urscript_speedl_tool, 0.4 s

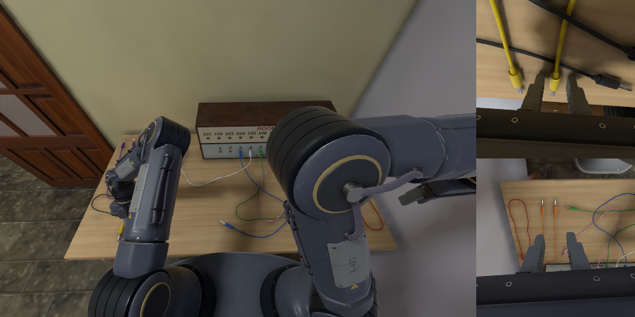R 389 390 190, -1 99 10, -99 0 -10, 29. L -403 756 247, 2 87 -50, 100 0 3, 29. Base. Head 0 52. Camera 773, 0 79 61, 100 0 0

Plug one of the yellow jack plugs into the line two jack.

speedl(in_tool([0.000, 0.000, 0.000, 0.00, 0.00, 0.00]), a=5) # right
rq_move(188) # right
speedl(in_tool([0.000, 0.000, 0.000, 0.00, 0.00, 0.00]), a=5) # left
rq_move(255) # left
set_base([0.000, 0.000, 0.000])
set_head([0.00, 0.00])
